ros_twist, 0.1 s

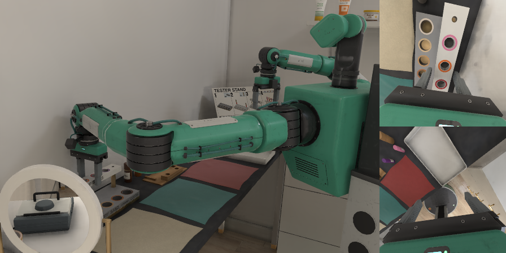R 485 -122 266, 0 0 -100, 0 -100 0, 110. L 459 667 103, 0 1 -100, 88 48 0, 56. Base. Camera -581 1009 567, 79 -55 -26, -56 -83 3

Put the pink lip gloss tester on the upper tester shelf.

right_twist: {linear: {x: 0.000, y: 0.000, z: 0.000}, angular: {x: 0.00, y: 0.00, z: 0.00}}
right_gripper: {position: 0.110}
left_twist: {linear: {x: -0.003, y: 0.001, z: 0.034}, angular: {x: 0.00, y: 0.00, z: 0.00}}
left_gripper: {position: 0.056}
cmd_vel: {linear: {x: 0.000, y: 0.000}, angular: {z: 0.00}}
